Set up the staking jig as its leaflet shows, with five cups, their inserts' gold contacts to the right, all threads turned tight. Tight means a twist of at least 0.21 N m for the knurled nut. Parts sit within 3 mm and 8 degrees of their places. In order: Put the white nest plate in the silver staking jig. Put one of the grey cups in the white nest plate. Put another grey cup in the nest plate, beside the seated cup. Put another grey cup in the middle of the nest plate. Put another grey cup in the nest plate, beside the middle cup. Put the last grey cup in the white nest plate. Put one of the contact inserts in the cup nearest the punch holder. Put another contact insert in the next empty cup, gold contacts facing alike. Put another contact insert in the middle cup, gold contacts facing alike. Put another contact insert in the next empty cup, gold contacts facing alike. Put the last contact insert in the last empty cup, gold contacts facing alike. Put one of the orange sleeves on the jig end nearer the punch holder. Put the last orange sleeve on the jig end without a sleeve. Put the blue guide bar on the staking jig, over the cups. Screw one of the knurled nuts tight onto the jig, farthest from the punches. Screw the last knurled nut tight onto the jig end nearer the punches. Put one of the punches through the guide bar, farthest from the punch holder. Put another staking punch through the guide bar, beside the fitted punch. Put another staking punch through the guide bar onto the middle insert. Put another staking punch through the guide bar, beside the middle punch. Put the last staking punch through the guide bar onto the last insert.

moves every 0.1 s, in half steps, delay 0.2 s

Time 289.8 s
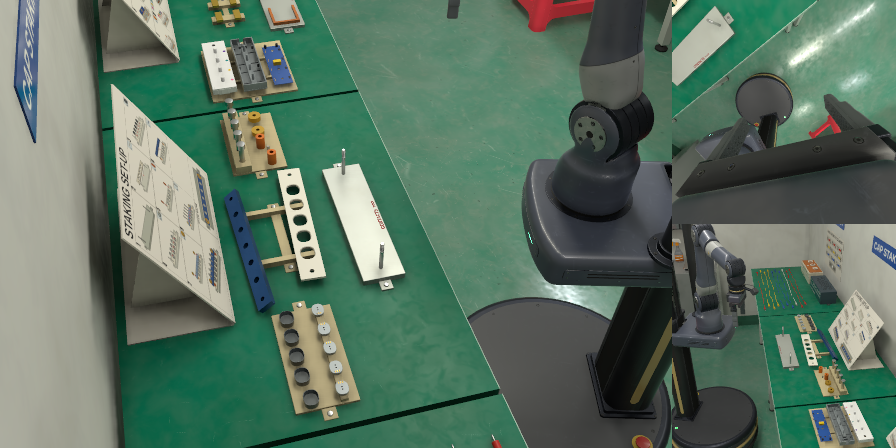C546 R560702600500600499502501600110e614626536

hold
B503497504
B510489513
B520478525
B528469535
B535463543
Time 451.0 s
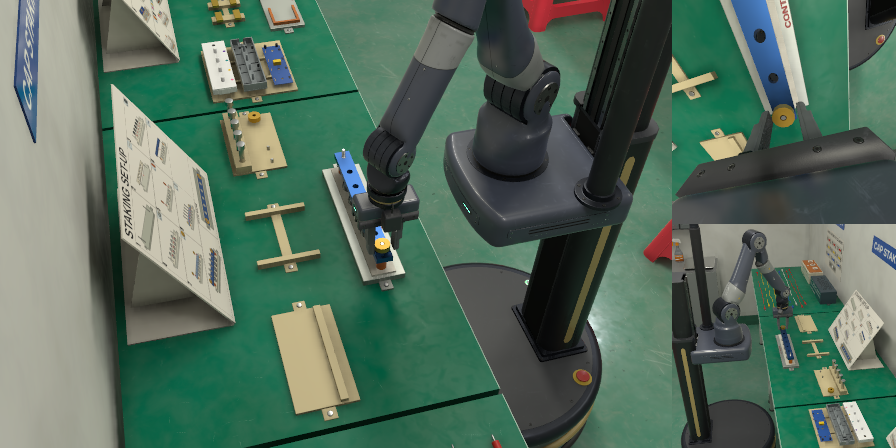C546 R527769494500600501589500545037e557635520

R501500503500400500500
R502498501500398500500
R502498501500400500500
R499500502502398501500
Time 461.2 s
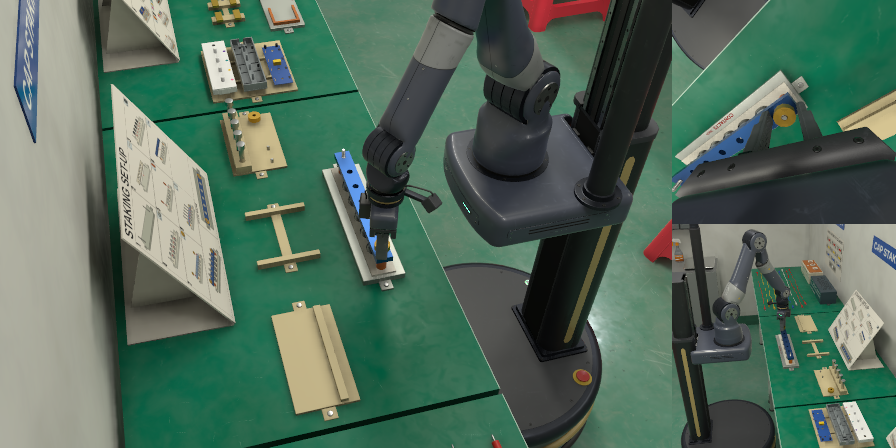C546 R526769494500600500506500400037e557635520

R499498502499498502500
hold
R501500503500500500463
hold
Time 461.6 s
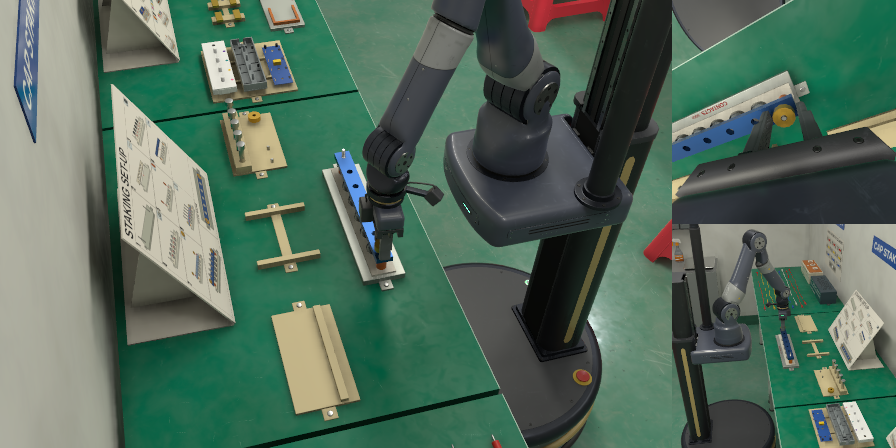C546 R526769494500600500515500401037e557635520

hold
hold
hold
hold
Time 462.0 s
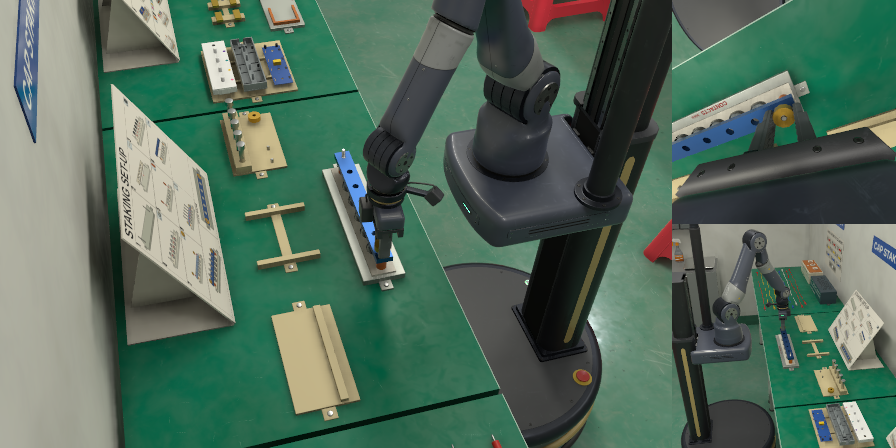C546 R527769494500600500515500401027e557635520

R501498503500526500500
R501498503500570500500
R501498503498598499500
R501498503498606499500
R501498503498610499500
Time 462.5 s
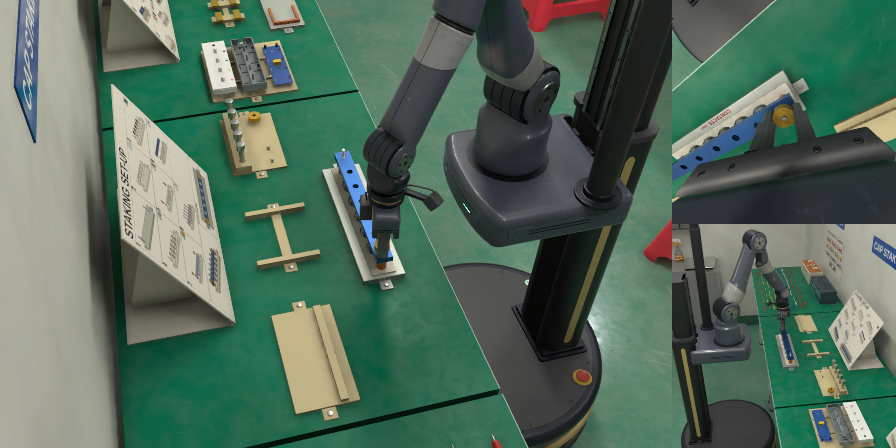C546 R527769494500600500481500402027e557635520

R501498503498610499500
R501498503498610499500
R501498503498608499500
R501498503497608501500
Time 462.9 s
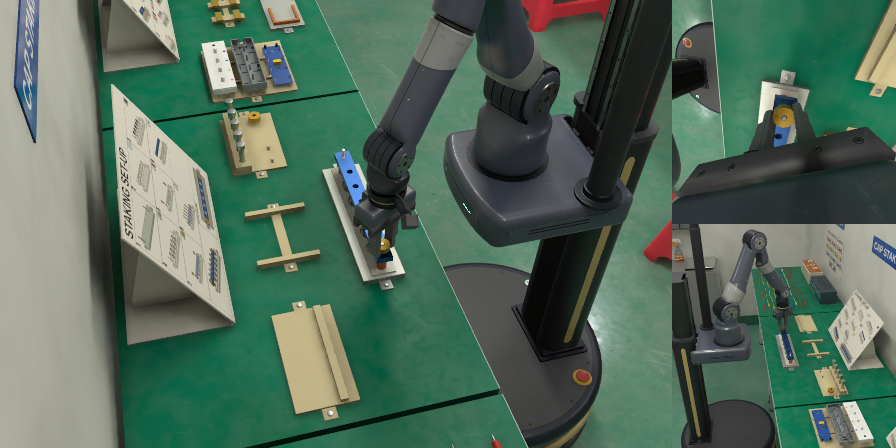C546 R527769494500600501414500449027e557635520

R501498503497610501500
R501498503498608499500
R501498503498608499500
R501498503498608499500
